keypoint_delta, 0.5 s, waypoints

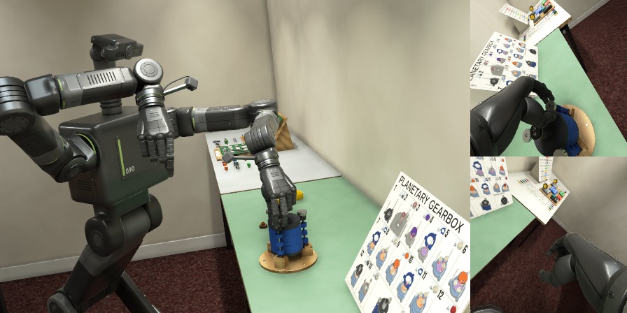R -182 275 1063, 0 100 0, 21 0 -98, 21, tips 15 22 124, 15 72 126, 6 44 74, -10 40 66, -22 39 59. L 48 489 1210, 0 100 1, -29 -1 96, 19, tips 16 -29 124, 24 -63 125, 6 -64 125, -9 -41 59, -21 -40 54. Base. Camera 628, -3 24 97, 99 12 0

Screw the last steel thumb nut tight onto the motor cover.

R500500500501500496499500504t500500500i500499500m500500500r500500500l500499499 L500499499524501483477500517t499490497i499505498m500505498r499498497l500499498 B500500500
